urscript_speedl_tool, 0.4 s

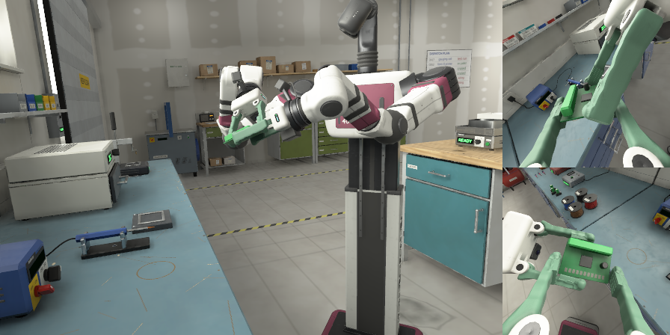R -17 82 833, -10 64 -76, -82 38 42, 79. L -13 90 807, -83 37 42, 50 15 85, 59. Camera 382, -1 20 98, 100 6 0

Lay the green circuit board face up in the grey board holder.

speedl(in_tool([0.000, 0.000, 0.000, 0.00, 0.00, 0.00]), a=5) # right
rq_move(69) # right
speedl(in_tool([0.001, 0.000, -0.001, 0.01, 0.00, 0.00]), a=5) # left
rq_move(60) # left
